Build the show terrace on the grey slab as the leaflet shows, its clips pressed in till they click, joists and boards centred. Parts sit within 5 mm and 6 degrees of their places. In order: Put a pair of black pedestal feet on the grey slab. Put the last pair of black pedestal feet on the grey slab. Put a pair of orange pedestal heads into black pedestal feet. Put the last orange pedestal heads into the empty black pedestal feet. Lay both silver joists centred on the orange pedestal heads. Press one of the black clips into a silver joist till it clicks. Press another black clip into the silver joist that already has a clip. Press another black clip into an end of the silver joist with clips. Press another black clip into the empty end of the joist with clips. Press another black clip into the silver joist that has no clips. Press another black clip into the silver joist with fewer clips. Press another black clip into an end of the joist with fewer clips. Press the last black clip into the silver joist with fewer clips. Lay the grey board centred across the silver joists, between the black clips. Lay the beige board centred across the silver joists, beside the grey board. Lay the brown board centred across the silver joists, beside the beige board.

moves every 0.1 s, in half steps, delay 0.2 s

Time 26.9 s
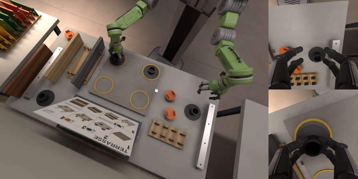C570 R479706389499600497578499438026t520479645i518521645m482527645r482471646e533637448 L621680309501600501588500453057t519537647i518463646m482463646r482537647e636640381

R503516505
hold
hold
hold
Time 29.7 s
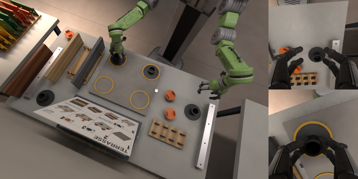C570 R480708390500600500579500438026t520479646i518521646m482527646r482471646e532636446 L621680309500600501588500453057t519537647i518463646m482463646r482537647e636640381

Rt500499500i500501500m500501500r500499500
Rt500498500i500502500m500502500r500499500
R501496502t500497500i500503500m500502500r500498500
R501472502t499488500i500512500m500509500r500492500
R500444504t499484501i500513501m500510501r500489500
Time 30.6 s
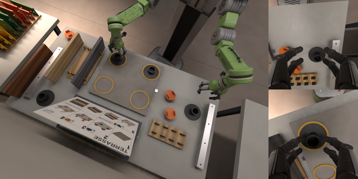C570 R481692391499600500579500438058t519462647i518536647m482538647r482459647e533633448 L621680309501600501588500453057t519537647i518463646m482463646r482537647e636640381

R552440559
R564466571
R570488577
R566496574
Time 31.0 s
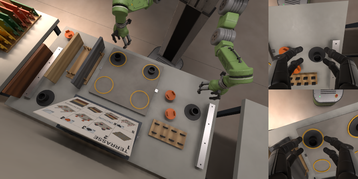C570 R489679400499600499579500438058t518463647i518537647m482537646r482463647e539630455 L621680309501600501588500453057t519537647i518463646m482463646r482537647e636640381

R555500560
R537502543
R519502523
hold
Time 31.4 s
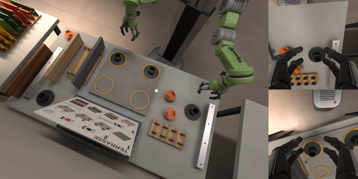C570 R503677415499600500579500438058t518463647i518537647m482537646r482463647e554633470 L621679309500600501588500453057t519537647i518463646m482463646r482537647e636640381

hold
hold
hold
hold
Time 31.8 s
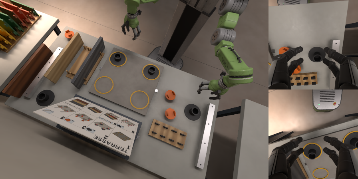C570 R503678415500600500579500438058t518463647i518537647m482537646r482463647e554633471 L621680309501600501588500453057t519537647i518463646m482463646r482537647e636640381

R502500503
R502502503
hold
R499500503
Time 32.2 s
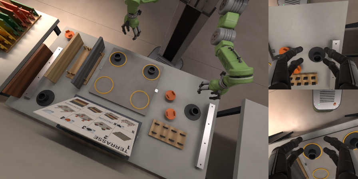C570 R504678416500600500579500438058t518463647i518537647m482537646r482463647e554633471 L621680309501600501588500453057t519537647i518463646m482463646r482537647e636640381

hold
hold
B501499501
B505495505
B511489510
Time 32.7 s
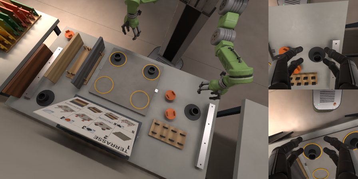C570 R504678416500600500579500438058t518463647i518537647m482537646r482463647e554633471 L621680309501600501588500453057t519537647i518463646m482463646r482537647e636640381

B518483515
L492498502500500500500 B524477519
B529472524
B534468528
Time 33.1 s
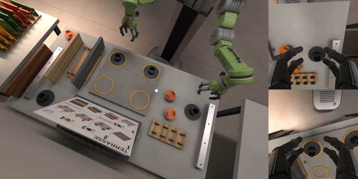C570 R497678410500600500581500442058t518463647i518537647m482537646r482463647e544633467 L619679308500600501590500457057t519537647i518463646m482463646r482537647e630640380

B539465532
B542461535
B545458538
B548456540
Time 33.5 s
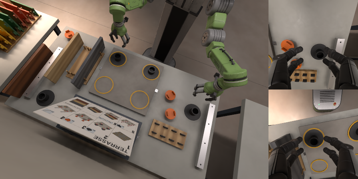C570 R480678394500600500586500450058t518463647i518537647m482537646r482463647e523633456 L611679305500600501594500466057t519537647i518463646m482463646r482537647e616640378

B551454541
B552453542
L498500501 B552453543
B552453543
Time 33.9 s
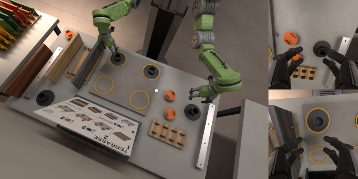C570 R462678372500600500592500461058t518463647i518537647m482537646r482463647e496633438 L603679300500600501598500478057t519537647i518463646m482463646r482537647e599640373

B550454542
B548456540
B546458538
B543460536
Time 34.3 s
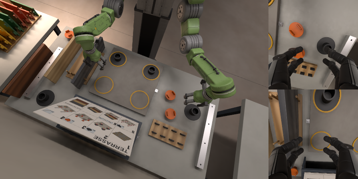C570 R448678350500600500596500472058t518463647i518537647m482537646r482463647e478633423 L596680294500600501599500489057t519537647i518463646m482463646r482537647e586640367

B539464533
B535468529
B530472524
B524477520
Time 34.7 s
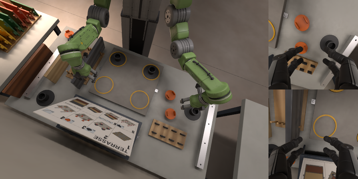C570 R436678326500600500599500483058t518463647i518537647m482537646r482463647e455633399 L590680287500600501600500501057t519537647i518463646m482463646r482537647e569640358

B518482516
R504496506 B512488511
B507494506
hold
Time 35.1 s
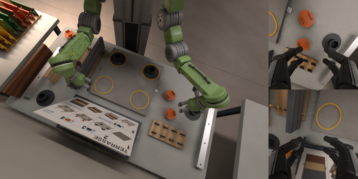C570 R432678316500600500599500488058t518463647i518537647m482537646r482463647e448633390 L587680285500600501600500506057t519537647i518463646m482463646r482537647e564640355

hold
hold
hold
hold
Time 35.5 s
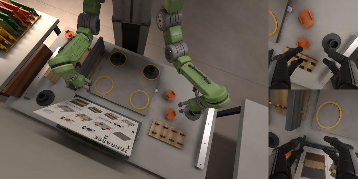C570 R432678315500600500599500488058t518463647i518537647m482537646r482463647e447633388 L588680285500600501600500506057t519537647i518463646m482463646r482537647e563640354

hold
R472498500 L522514504
R444496499 L548532505
R424496497 L570546507
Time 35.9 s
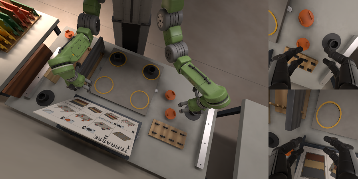C570 R431678314500600500599500488058t518463647i518537647m482537646r482463647e447633388 L588680284500600501600500506057t519537647i518463646m482463646r482537647e563640353

R410498496 L580554507
R402500496 L584556508498500498500
R400500496 L578552507
R398500496 L562540507
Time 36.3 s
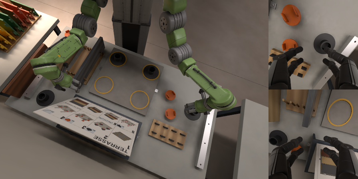C570 R411678313500600500599500488058t518463647i518537647m482537646r482463647e440632382 L606692285499600501600501506057t519537647i518463646m482463646r482537647e571643352

R398498496 L542526507
R400500496 L520512506
R400504496 L506502502
R400512496
